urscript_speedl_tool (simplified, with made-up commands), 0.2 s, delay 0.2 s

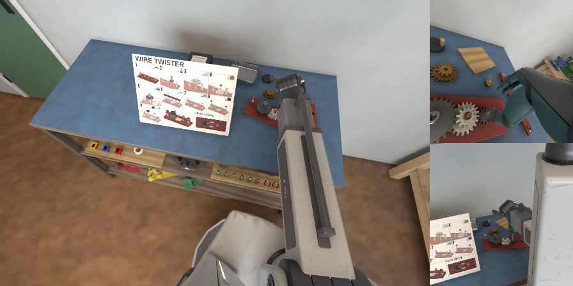R 337 727 554, -1 100 0, 86 1 50, 42, tips 15 19 122, 24 76 123, 6 76 123, -9 31 78, -18 32 70. Base. Head 34 63. Camera 1663, 0 89 45, 100 0 0

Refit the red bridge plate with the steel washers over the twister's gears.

speedl(in_tool([-0.109, 0.176, 0.078, 0.00, 0.01, 1.04]), a=5)
rq_move(138)
set_thumb([0.000, 0.000, 0.000])
set_index([0.000, 0.000, 0.000])
set_middle([0.000, 0.000, 0.000])
set_ring([0.000, 0.000, 0.000])
set_little([0.000, 0.000, 0.000])
set_base([0.000, 0.000, 0.00])
set_head([0.00, 0.00])
